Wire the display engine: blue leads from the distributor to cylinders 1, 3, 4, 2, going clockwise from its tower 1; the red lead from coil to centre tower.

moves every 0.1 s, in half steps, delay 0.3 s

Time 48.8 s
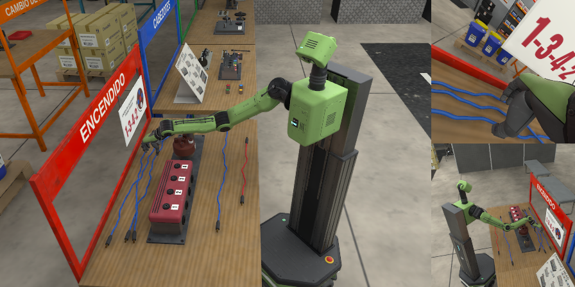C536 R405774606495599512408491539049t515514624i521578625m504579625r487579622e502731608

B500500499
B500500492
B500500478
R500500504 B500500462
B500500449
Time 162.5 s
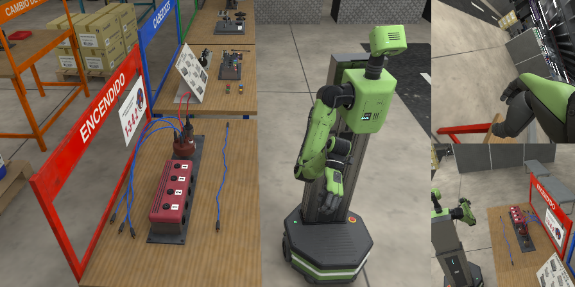C536 R595733462457590488513493401049t515515624i521579625m504579625r488579621e594749528

B496500502
B485500500
B472500500
B460500500
B450500500
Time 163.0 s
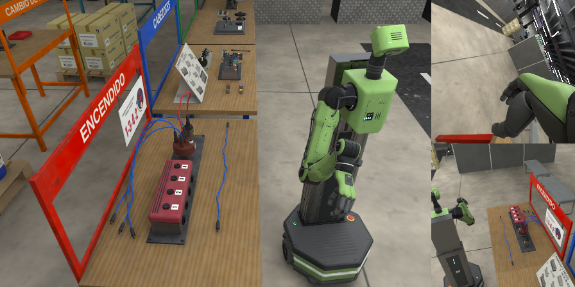C536 R599733461457590487516493401049t515515624i521579625m504579625r488579621e596749529

B442500501
B438500501
B437500501
B439500501
B443500501
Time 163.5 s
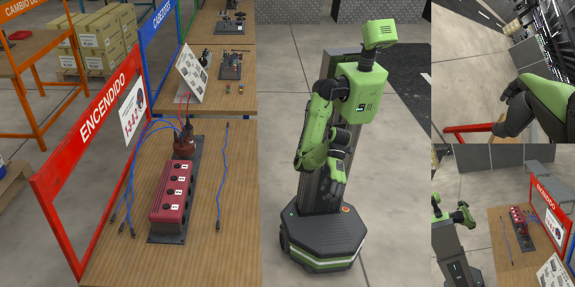C536 R597733486458590487516493402049t515515624i521579625m504579625r488579621e593749556

B451500501
B461500501
B473500501
B486500500
B496500498
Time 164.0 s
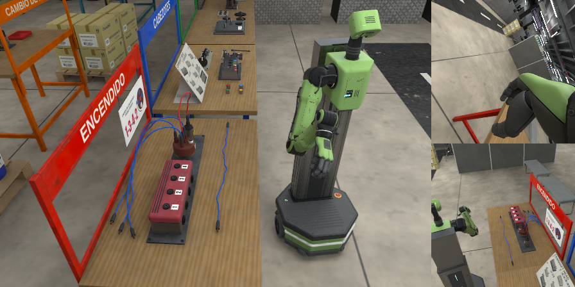C536 R594732518458590486516492402049t515515624i521579625m504579625r488579621e591749584

B501500492
B501500484
B500500476
B500500468
R498498502 B500500461
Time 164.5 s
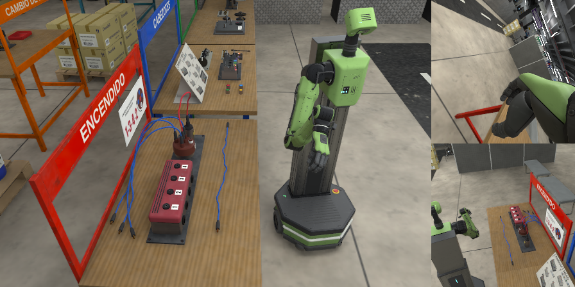C536 R592733521457590487515493401049t515515624i521579625m504579625r488579621e589749589

B500500455
B500500449
B500500443
R498500502 B500500437
B500500432
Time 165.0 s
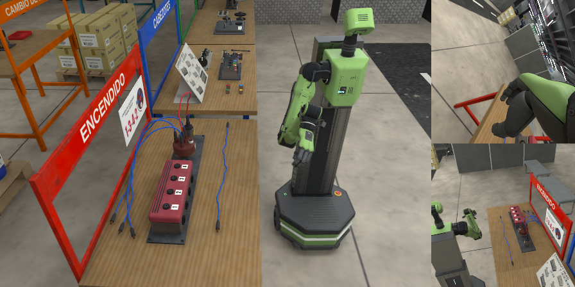C536 R575733531456589493501493400049t515515624i521579625m504579625r488579621e580749599

R500500500500500500500 B500500428
B500500424
R500500502 B500500421
B500500418
B500500417
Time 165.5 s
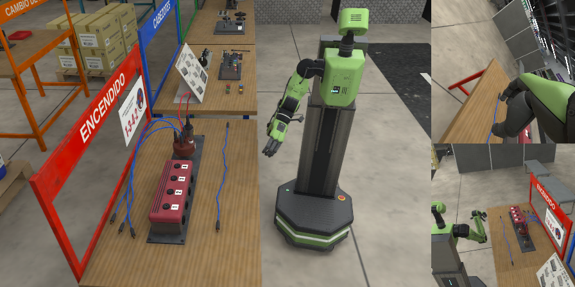C536 R544733558456589506473493404049t515515624i521579625m504579625r488579621e568749620

B500500416
B500500416
B500500416
B500500417
B500500419
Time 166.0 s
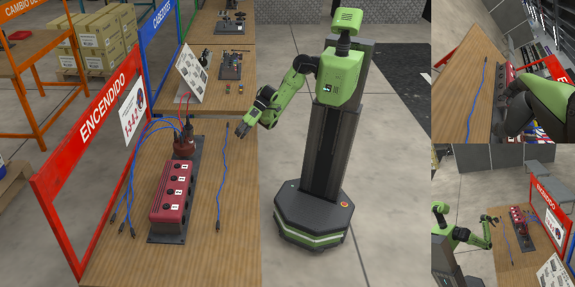C536 R520733597460589519445493417049t515515624i521579625m504579625r488579621e563749648

B500500422
B500500426
B500500430
B500500434
B500500440
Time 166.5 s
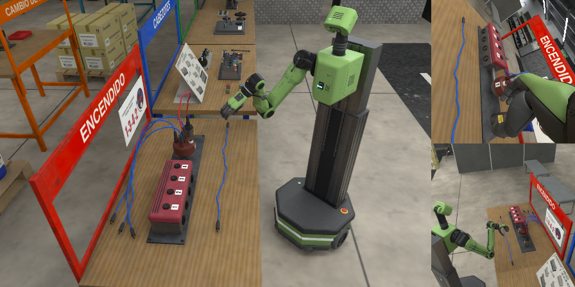C536 R510733639467589530423493437049t515515624i521579625m504579625r488579621e565749676

B500500446
R500498498 B500500452
B500500458
B500500466
B500500473
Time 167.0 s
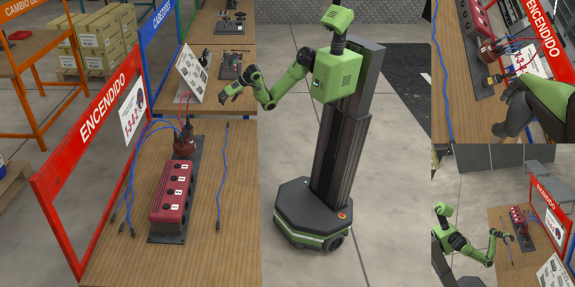C536 R510733671474589537411493455049t515515624i521579625m504579625r488579621e572749694

B500500481
R500500498 B500500488
hold
hold
R500504500498502500500 B500500500
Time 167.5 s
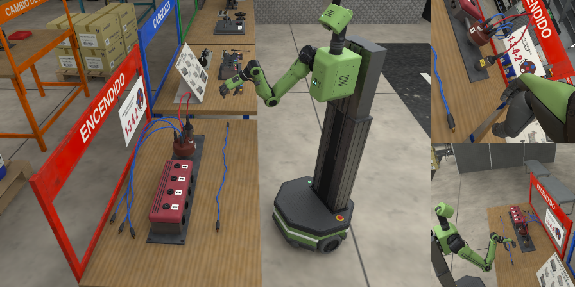C536 R512733684478589539407493463049t515515624i521579625m504579625r488579621e577749702

R496526498492510499500
R494550499483518496500
R492566499478522496500
R490570497476524496500
R492564497476526496500
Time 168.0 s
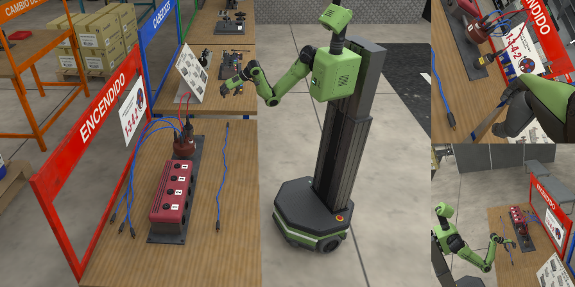C536 R512737684481591536405492468049t515515624i521579625m504579625r488579621e580751703

R493556495478526496500
R495556494478526496500
R496562496478526496500
R496570498480524496500
R496572498482520498500
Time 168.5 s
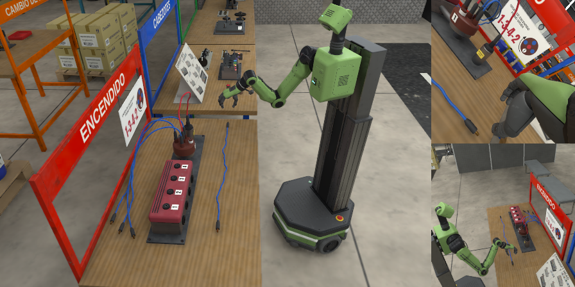C536 R510754682491598518401492493049t515515624i521579625m504579625r488579621e588755705

R498564498486512499500
R500550500492506499500
R500528500
R500510500
hold
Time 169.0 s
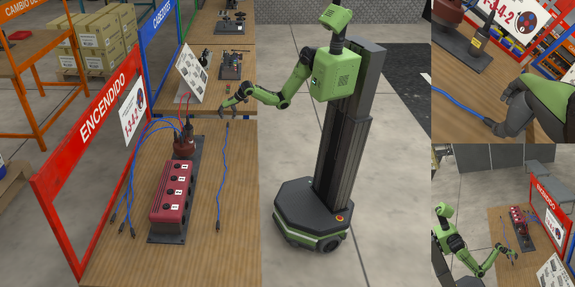C536 R509772681495600503401495512049t515515624i521579625m504579625r488579621e596758706

hold
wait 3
R498498500
hold
hold
hold
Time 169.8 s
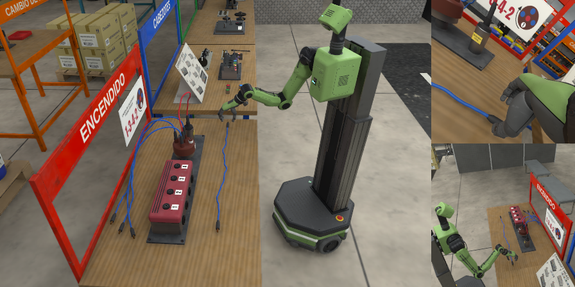C536 R509774681496600502401495512049t515515624i521579625m504579625r488579621e596758706

R502518502t500505500i500495500m500495500r500495500
R502536504498502500500
R500546504t500505500i500495500m500495500r500495500
R500544502498500500500t500504500i500495500m500495500r500495500
R500534500t500504500i500495500m500495500r500495500
R500520500i500495500m500495500r500496500
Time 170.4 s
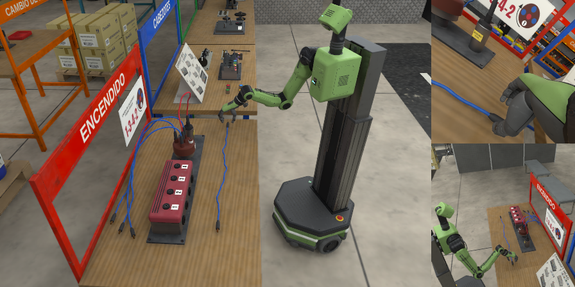C536 R509779682496600501401496513041t515519624i521575626m504575625r488575621e599759707

R500508500500500500500t500504500i500494500m500495500r500496500
R500502498t500504500i500494500m500495500r500496500
Rt500504500i500494500m500495500r500496500
R498502500t500505500i500494500m500495500r500496500
Rt501505500i500494500m500495500r500496500
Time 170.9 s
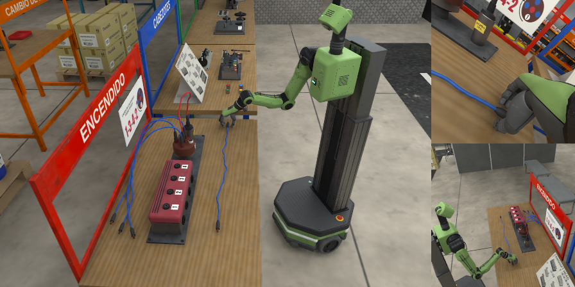C536 R509785682496600500401496512027t515524624i521566626m504567625r488568621e601760707

Rt501506500i500494500m500495500r500496500
Rt500506500i500494500m500495500r500496500
Rt500506500i500494500m500494500r500496500
Rt500504500i500495500m500494500r500496500
Rt501508498i500495498m500498499r500492500
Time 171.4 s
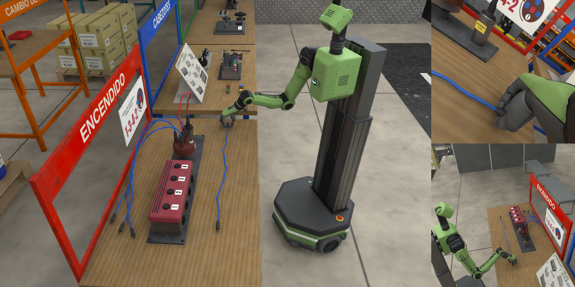C536 R509785682496600500401496512015t515528625i521557626m504559626r488562621e600760707

Rt502521493i499489495m501496497r500491500
Rt504532487i499484492m501493495
Rt504535485i498481491m501491495r501495498
Ri498479491m500491496r501494497
Ri495480491m500491496
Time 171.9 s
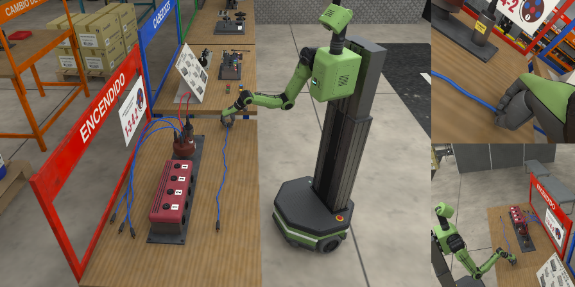C536 R509785682496600500401496512010t516531625i522555626m504557625r487554622e600760707

Rt503534485i495480491m500490496r500495498
Ri497478490
hold
R500498500
R500488500
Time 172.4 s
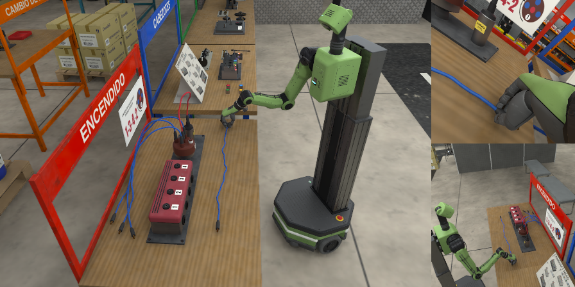C536 R509785682496600500401496512009t517532624i522556626m503556625r487552621e600760707

R499476492500498502500
R499474472499490506500
R502476456497484510500t502535485i497477490m501490495
R501476450495482513500
R500478442495484511500
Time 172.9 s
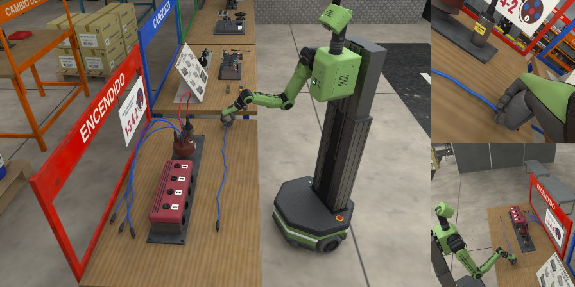C536 R509782681495600500401495511009t517532624i522555626m503555625r487552621e600760706

R496482424490486503500
R491484408485488493500
R488484401484490485500
R485478407484494485500
R480464424480500496500
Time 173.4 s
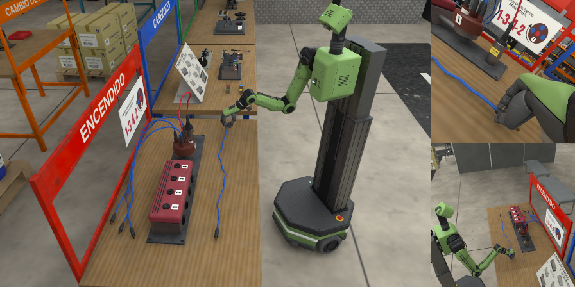C536 R508776664489599493401488497009t517532625i521556627m503555625r487552621e599761692

R474458440475508509500
R471466451471512513500
R469476455469514515500
R470482459469514515500
R470482463469514515500
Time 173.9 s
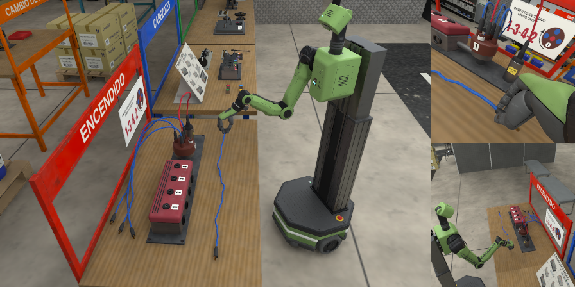C536 R502767641490595472401490500009t517532625i521556627m503555625r487552621e592758677

R468478465469514515500
R466476465469514513500
R466476465469512513500
R464474463467512515500
R460470466467510513500
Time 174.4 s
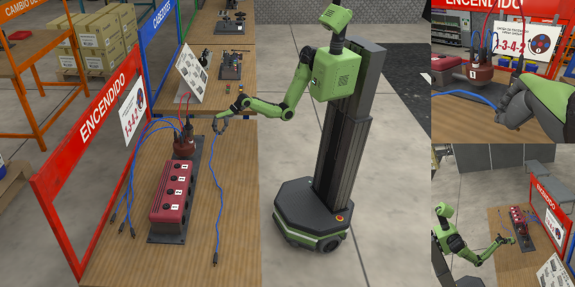C536 R493761630473582449404479518009t517532625i521556627m503555625r487552621e593758673

R457468470467510513500
R455466472467510513500
R455464474467510511500
R457462476467508511500
R459460476467506511500
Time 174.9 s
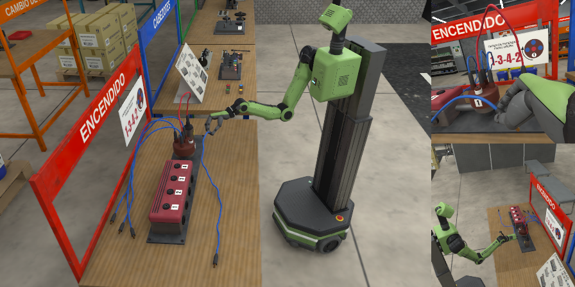C536 R482753621459562433409475533009t517532625i521556627m503555625r487552621e589755669

R459460476465506512500
R462460478465504512500
R464462477465504512500
R465464475465502512500
R465472471465500512500
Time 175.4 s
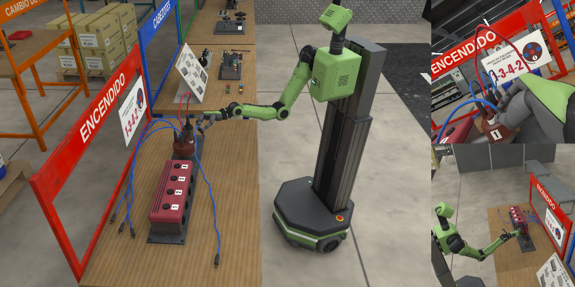C536 R469741613449530419414479547009t517532625i521556627m503555625r487552621e582750665

R467486469471498509500
R473508469480498506500
R482520476488498503500
R491516489
hold
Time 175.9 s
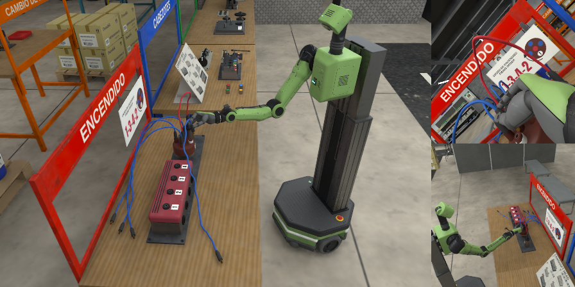C536 R460735605448502415415485551009t517532625i521556627m503555625r487552621e574743660

hold
hold
R500500500
hold
R502504500502500504500
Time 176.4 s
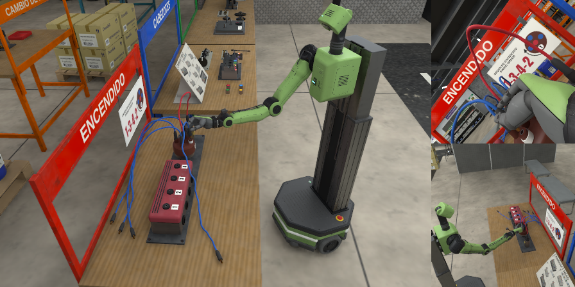C536 R459736603448500415415486551009t517532625i521556627m503555625r487552621e572741659

R504510502503502508500
R504514502501502508500
R502514502
R502508500
R504506500
R504508502
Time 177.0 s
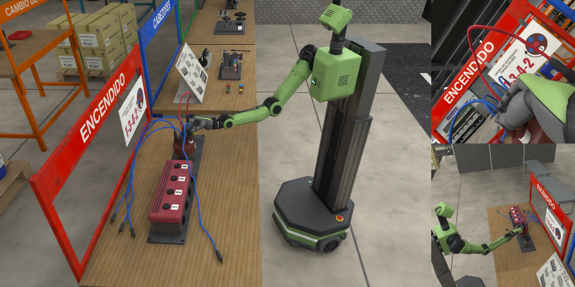C536 R460739604447499415417481552009t517532625i521556627m503555625r487552621e572741660

R504508504
R498508502
R492510499
R491510495
R493510495
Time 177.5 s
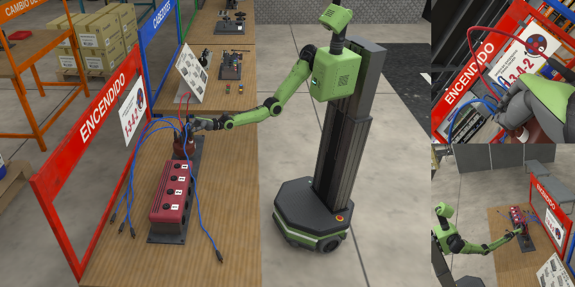C536 R460739604447498415417481552009t517532625i521557627m503556625r487552621e572741660

R498512496
R504514500
R506514501
hold
hold
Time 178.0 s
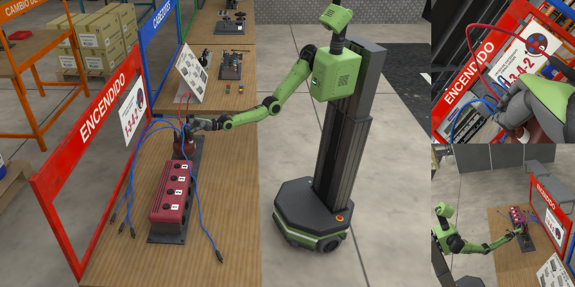C536 R459739604447498415417481552008t518533624i521557627m503555625r487551621e571740659

R500506500
R502498500
R502492498
R502488498
R500490500
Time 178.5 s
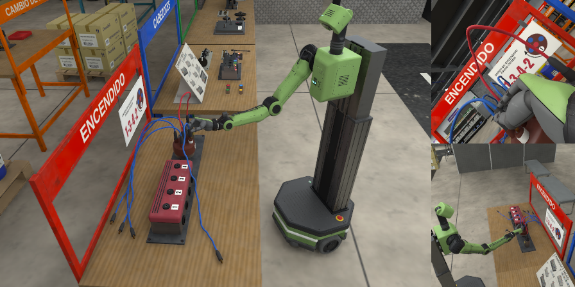C536 R460739604447499415417481552008t518533624i521557627m503555625r487551621e572741660

R500496500500500500500
hold
hold
R500504502497500506500
R500510502495502513500
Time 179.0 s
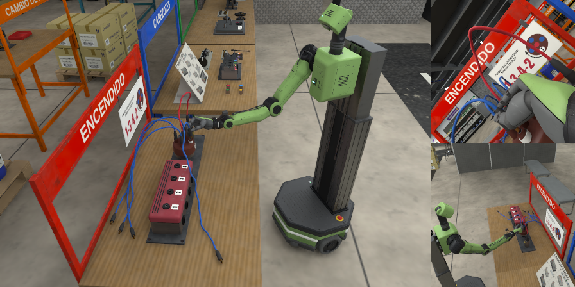C536 R460737604448499415416482552008t518533624i520557627m503555625r487551621e572741660

R500514502
R502510500498500504500
R506506499
R508506499
R506506501500500498500
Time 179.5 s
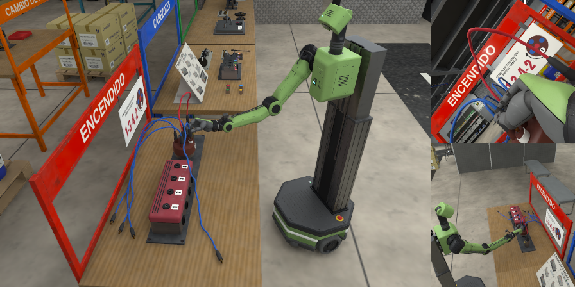C536 R460739604447494415418477553008t518533624i520557627m503555625r487551621e571740659

R504506504t502534485i498474489m502488495
R501508506
R496506504
R494506501
R493506495
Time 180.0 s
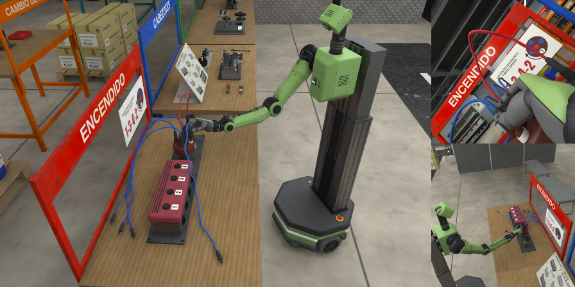C536 R461739605447494415418478553008t519532625i523556627m505555626r487551621e572741660

R493506491
R495506490t500536484
R493506495
R494500501
R496500504
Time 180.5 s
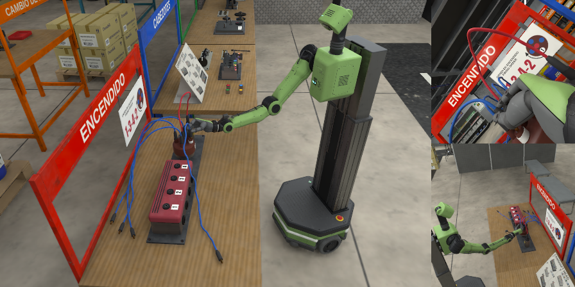C536 R459740603447494415418478553008t519532625i523556627m505555626r487551620e570739659

R499500506
R502500504
R506500501
R506504499
R502508500
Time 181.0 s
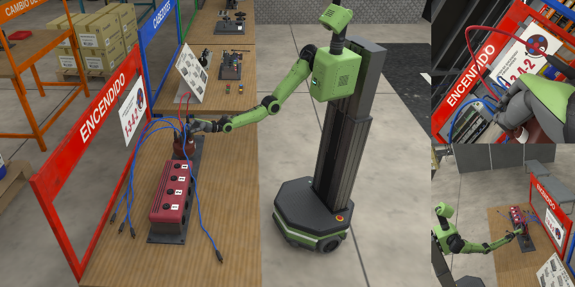C536 R459740604447494415418478553008t519532625i523556627m505555626r487550620e570739659

hold
R500506500
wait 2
R500514500t502542479i495471486m500486493r501497499
R498524500t502544477i495470485m500486492
R498536500502500496500i495469485m500485492
